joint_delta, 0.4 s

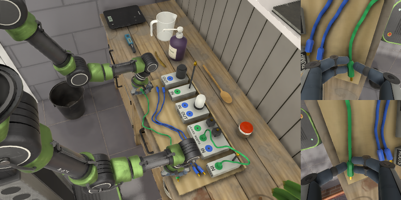R joints 1 12 73 3 -111 8, 512 -226 37, 21 -4 -98, 97 -14 22, 9, tips 0 -15 129, 12 10 130, -12 11 131. L joints 4 15 68 -1 -112 1, 520 257 37, 18 4 -98, -98 -8 -18, 9, tips 0 13 129, 12 -12 130, -12 -13 131. Torso joints 842. Base. Camera 259 -512 1099, 21 54 -81, 94 -35 2

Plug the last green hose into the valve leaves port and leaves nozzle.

R515354737603664656491t500505498i500496498m500496498 L530351754627636660491t500496498i500503499m500504498 B500500500
